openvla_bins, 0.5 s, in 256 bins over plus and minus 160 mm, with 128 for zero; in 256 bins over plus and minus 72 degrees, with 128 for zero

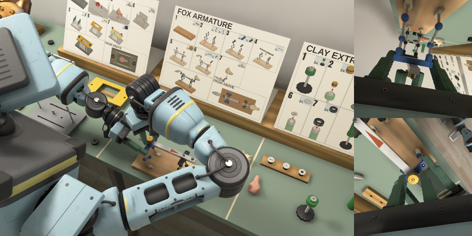R -85 61 1065, 2 65 76, -85 42 -33, 27. L -86 79 1086, 82 57 2, 47 -68 56, 67. Base. Camera 991, -3 -65 -76

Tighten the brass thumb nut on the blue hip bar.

128 128 128 128 128 128 29 128 128 128 128 128 128 133 128 128 128
